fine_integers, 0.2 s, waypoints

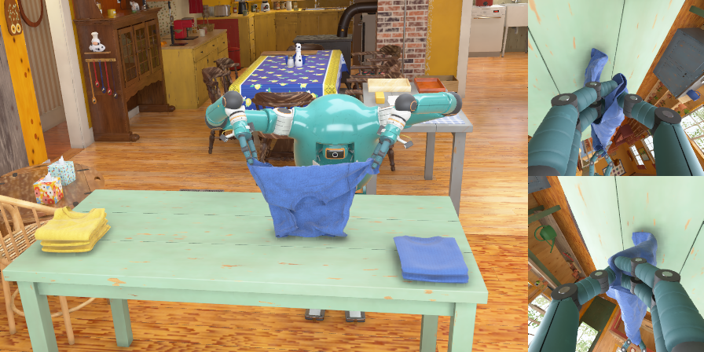R 658 -277 1034, 50 33 -81, -87 11 -49, 0, tips 0 -5 142, 12 7 145, -12 6 145. L 659 142 1024, 44 -44 -78, 89 9 44, 0, tips 0 5 142, 12 -6 144, -12 -6 145. Base. Camera 2433 52 1661, -92 -15 -35, -14 99 -4
65753,-27661,103402,-17623,17936,-1607,0,0,-457,14225,1152,651,14493,-1151,599,14458,65915,14194,102390,17623,17343,8,0,0,461,14203,1152,-619,14448,-1151,-621,14456,0,0,0

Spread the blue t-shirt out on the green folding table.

64391,-27653,102088,-17764,18118,-1475,0,0,1040,13383,1151,-723,13856,-1152,-624,13823,64689,14262,101174,17775,17542,-94,0,0,-1017,13385,1151,659,13832,-1151,675,13818,0,-1,0
